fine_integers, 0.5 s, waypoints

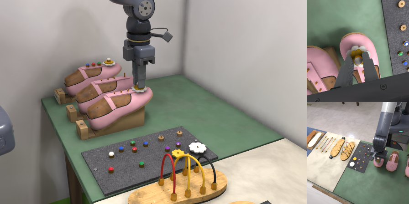R 531 -126 138, 1 0 -100, -27 -96 0, 20. Camera -65 -781 508, 64 63 -44, 71 -70 2
53132,-12580,13758,31097,-4276,93,1959

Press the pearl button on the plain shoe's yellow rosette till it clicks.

53087,-12598,15597,31099,-4278,106,1959
